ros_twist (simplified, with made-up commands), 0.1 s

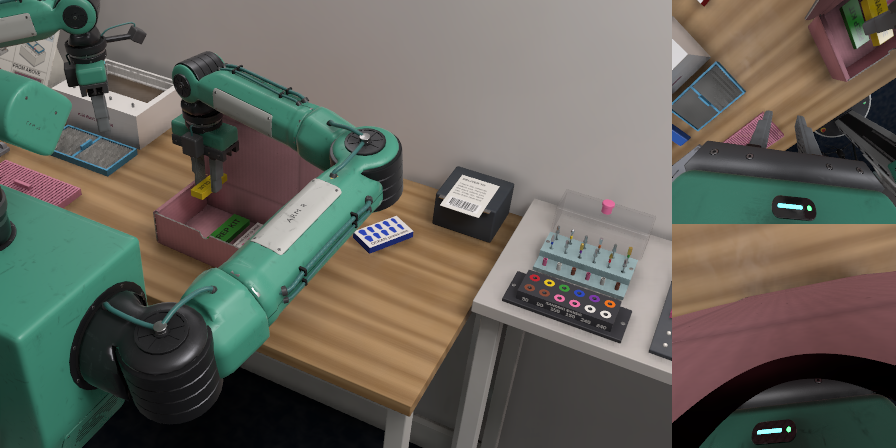R 566 50 115, -1 -1 -100, -4 -100 1, 25. L 551 265 185, -1 -11 -99, -73 -68 8, 34. Base. Camera -449 -711 993, 71 35 -61, 47 -88 4

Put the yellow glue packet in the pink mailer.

right_twist: {linear: {x: 0.009, y: 0.038, z: -0.203}, angular: {x: 0.00, y: 0.00, z: 0.00}}
right_gripper: {position: 0.023}
left_twist: {linear: {x: 0.000, y: 0.000, z: 0.000}, angular: {x: 0.00, y: 0.00, z: 0.00}}
left_gripper: {position: 0.034}
cmd_vel: {linear: {x: 0.000, y: 0.000}, angular: {z: 0.00}}
